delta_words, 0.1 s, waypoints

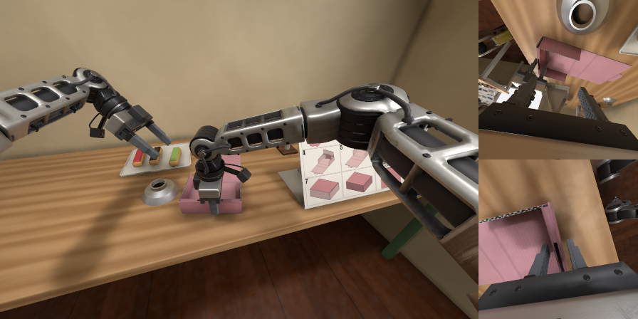R -70 377 322, 0 100 6, 0 6 -100, 35. L -223 230 406, 65 76 -7, -1 9 100, 80. Base. Camera 413, 0 56 83, 100 0 0

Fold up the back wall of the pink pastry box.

R right 0 ccw 1 L right 1 down 1 B500500500
